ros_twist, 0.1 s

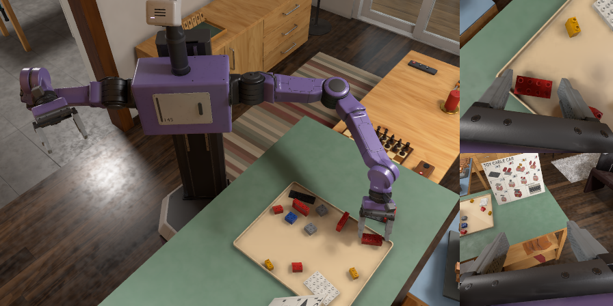R 410 -296 1198, 73 48 -48, 58 -81 7, 94. L 524 626 830, 55 -10 -83, -18 -98 0, 73. Camera 1225 213 2033, -67 -4 -74, 0 100 -5

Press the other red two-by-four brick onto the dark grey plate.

right_twist: {linear: {x: 0.000, y: 0.000, z: 0.000}, angular: {x: 0.00, y: 0.00, z: 0.00}}
right_gripper: {position: 0.094}
left_twist: {linear: {x: -0.004, y: 0.000, z: -0.043}, angular: {x: 0.00, y: 0.00, z: 0.00}}
left_gripper: {position: 0.073}
